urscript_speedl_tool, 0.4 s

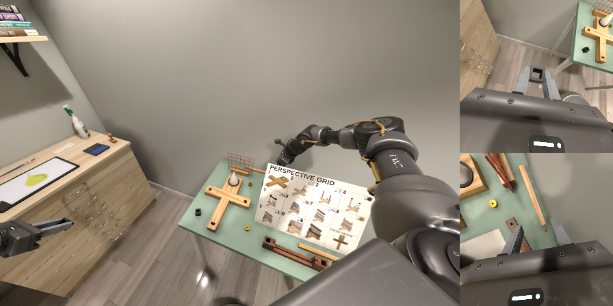R 268 612 651, -28 90 33, 52 -14 84, 54. L -547 497 241, 23 70 68, 95 0 -32, 26. Base. Head -23 39. Camera 1524, 0 63 78, 100 0 0

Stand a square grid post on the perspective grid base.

speedl(in_tool([-0.041, -0.005, 0.107, 0.02, 0.05, -0.17]), a=5) # right
rq_move(129) # right
speedl(in_tool([0.000, 0.000, 0.000, 0.00, 0.00, 0.00]), a=5) # left
rq_move(252) # left
set_base([0.000, 0.000, 0.000])
set_head([0.00, 0.00])
